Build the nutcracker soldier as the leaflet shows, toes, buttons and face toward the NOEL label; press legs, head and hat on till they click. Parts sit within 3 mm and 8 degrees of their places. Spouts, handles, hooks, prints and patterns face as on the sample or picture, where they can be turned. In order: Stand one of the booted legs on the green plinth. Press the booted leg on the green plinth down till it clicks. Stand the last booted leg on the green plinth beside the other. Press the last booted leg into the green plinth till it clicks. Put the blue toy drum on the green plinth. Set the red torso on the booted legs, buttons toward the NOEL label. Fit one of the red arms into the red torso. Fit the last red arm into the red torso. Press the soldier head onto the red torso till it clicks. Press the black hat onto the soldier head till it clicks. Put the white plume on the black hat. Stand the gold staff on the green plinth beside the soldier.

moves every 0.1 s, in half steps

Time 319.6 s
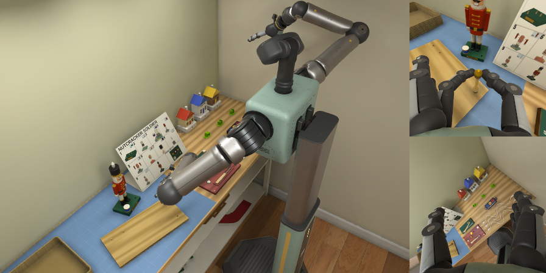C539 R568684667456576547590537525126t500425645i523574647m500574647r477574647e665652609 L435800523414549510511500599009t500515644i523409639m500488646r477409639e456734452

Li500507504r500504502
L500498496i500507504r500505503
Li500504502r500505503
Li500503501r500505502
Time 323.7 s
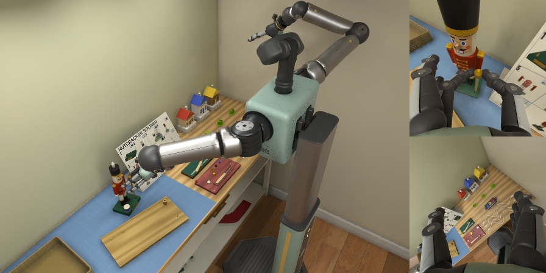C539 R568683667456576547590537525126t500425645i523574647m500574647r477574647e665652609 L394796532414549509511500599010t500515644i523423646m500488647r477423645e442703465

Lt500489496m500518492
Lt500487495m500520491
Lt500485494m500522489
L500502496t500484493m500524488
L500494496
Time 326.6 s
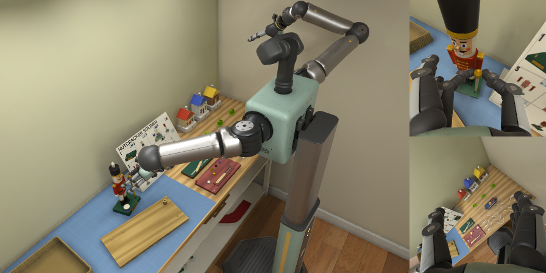C539 R568683667456576547590537525126t500425645i523574647m500574647r477574647e665652609 L394794532413549509511500599010t500515645i523423646m500488647r477423645e442702465

L499502498t500493497
L499504498
L501506497
L501506497
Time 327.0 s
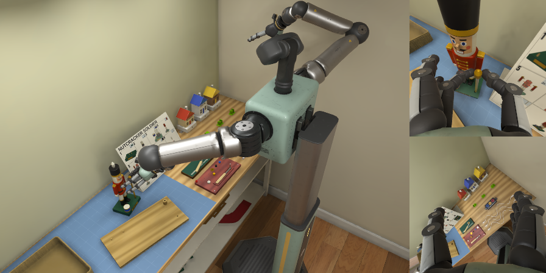C539 R568684667456576547590537525126t500425645i523574647m500574647r477574647e665652609 L393796532413549509511500599010t500515644i523423646m500488647r477423645e442702465

L501506497
L501506497498502501500t500491497i500499499m500514494r500499500
L501506497t500490496m500517493
L499506498500500500500t500488495m500519491
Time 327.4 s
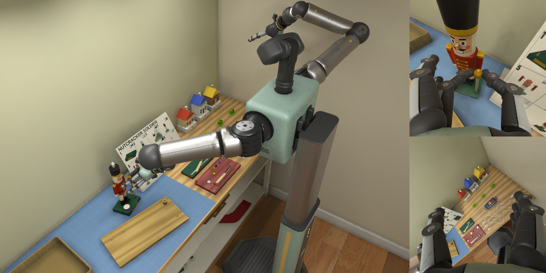C539 R568684667456576547590537524126t500425645i523574647m500574647r477574647e665652609 L393796532413548510511500599009t500515644i523422645m500488646r477422645e441702466

Lt500487495m500521490
Lt500485493m500523488
L503502497t500484493m500524487
L503494497m500524488
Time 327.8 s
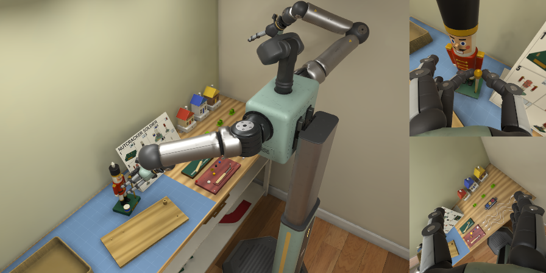C539 R568684667456576547590537525126t500425645i523574647m500574647r477574647e665652609 L393796532413549509511500599008t500515644i523422645m500488646r477422645e441702466

L501490497
L499490498t500486495i500501500m500521490
Lt500491497i500501501m500514494r500501500
Lt500494498m500511496
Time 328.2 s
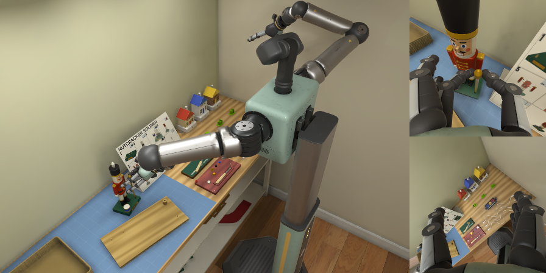C539 R568683667456576547590537525126t500425645i523574647m500574647r477574647e665652609 L393795532413549509511500599009t500515644i523423645m500488646r477422645e441702465

hold
L503498497
L507500497
L507502497
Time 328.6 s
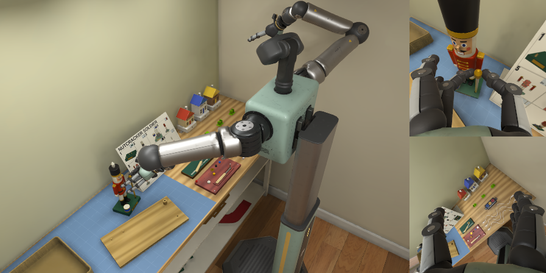C539 R568684667456576547590537524126t500425645i523574647m500574647r477574647e665652609 L394795532413549509511500599010t500515644i523423646m500488647r477423645e442702465

L506506498
L501508497
L501508497
L502506499t500492497i500499499m500513495r500499500
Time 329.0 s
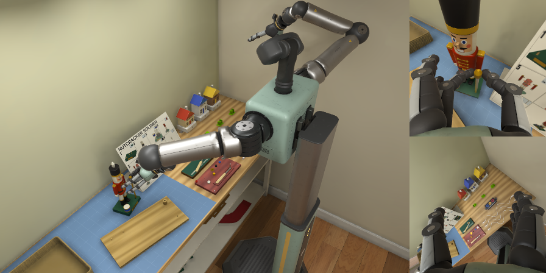C539 R568683667456576547590537525126t500425645i523574647m500574647r477574647e665652609 L394796532413548509511500599010t500515644i523423646m500488647r477423645e442702466

Lt500491496m500515493
L501506497t500489496m500518492
Lt500487495m500520491
Lt500486494m500522489
L501508497t500484493m500524487
L501514497
